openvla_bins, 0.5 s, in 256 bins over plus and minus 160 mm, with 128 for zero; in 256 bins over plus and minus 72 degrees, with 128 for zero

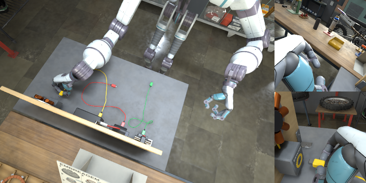R -462 9 899, -29 71 64, -89 -45 9, 4, tips 26 40 133, 27 73 136, 9 56 78. L 384 109 791, -78 52 36, -44 -85 27, 12, tips 24 -36 134, 26 -81 135, 8 -54 93. Camera 935, 8 -33 -94

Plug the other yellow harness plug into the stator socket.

125 135 124 129 122 126 0 128 128 128 128 128 128 128 128 128 128 128 128 128 128 128 25 128 128 128 128 128 128 128 128 128
